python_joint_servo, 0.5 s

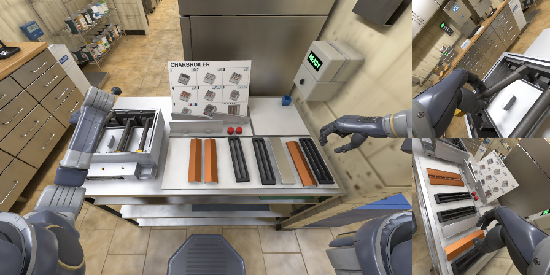R joints 84 58 -48 98 84 -102 -38, 395 -401 237, 0 0 -100, 77 64 0, 26, tips 15 27 125, 24 68 126, 6 67 126, -10 40 66, -21 39 60. L joints 47 50 -51 82 -8 -102 65, 535 465 159, -1 19 -98, -31 -93 -18, 17, tips 15 -31 124, 24 -63 125, 7 -63 125, -10 -43 56, -22 -42 51. Torso joints 673. Base. Head 0 52. Camera 109 0 648, 61 0 -79, 0 -100 0
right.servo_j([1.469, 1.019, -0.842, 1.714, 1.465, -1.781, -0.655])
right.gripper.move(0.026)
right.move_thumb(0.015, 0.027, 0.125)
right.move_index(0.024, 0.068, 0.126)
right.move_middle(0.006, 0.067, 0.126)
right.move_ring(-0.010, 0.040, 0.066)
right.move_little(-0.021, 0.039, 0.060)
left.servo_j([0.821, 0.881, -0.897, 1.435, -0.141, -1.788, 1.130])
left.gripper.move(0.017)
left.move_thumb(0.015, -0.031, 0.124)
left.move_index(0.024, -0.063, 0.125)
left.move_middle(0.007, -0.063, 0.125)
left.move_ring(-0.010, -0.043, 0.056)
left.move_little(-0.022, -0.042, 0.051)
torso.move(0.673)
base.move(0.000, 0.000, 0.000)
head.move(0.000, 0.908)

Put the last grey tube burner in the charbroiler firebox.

right.servo_j([1.471, 1.018, -0.841, 1.716, 1.466, -1.783, -0.656])
right.move_thumb(0.015, 0.026, 0.124)
right.move_index(0.024, 0.067, 0.125)
right.move_ring(-0.010, 0.040, 0.065)
left.servo_j([0.660, 0.981, -0.810, 1.117, -0.195, -1.884, 1.370])
left.gripper.move(0.002)
left.move_thumb(0.017, -0.051, 0.117)
left.move_index(0.022, -0.053, 0.123)
left.move_middle(0.006, -0.053, 0.122)
left.move_little(-0.021, -0.041, 0.052)
